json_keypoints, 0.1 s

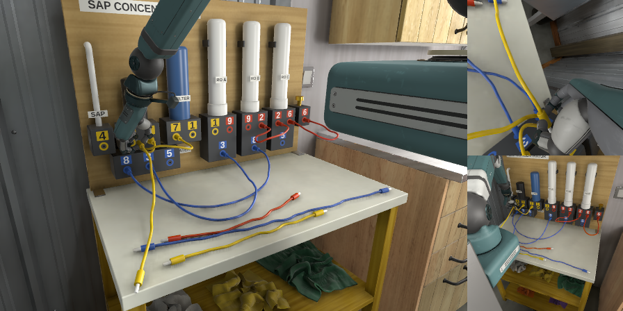R 684 288 161, 52 -40 -75, -5 87 -50, 2, tips 19 35 106, 19 58 108, 7 45 63. Camera -136 478 404, 82 -48 -32, -51 -86 1
{"arm": {"points": [622.3, 336.5, 251.3, 684.8, 278.4, 166.2, 683.8, 297.4, 155.3], "thumb": [18.5, 34.7, 106.1], "index": [19.2, 58.0, 107.6], "middle": [6.6, 45.3, 62.5]}}

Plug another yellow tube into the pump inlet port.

{"arm": {"points": [642.7, 342.2, 239.8, 705.8, 285.1, 154.7, 704.7, 302.3, 144.6], "thumb": [20.0, 51.2, 96.3], "index": [21.5, 42.6, 98.5], "middle": [6.7, 45.4, 62.4]}}
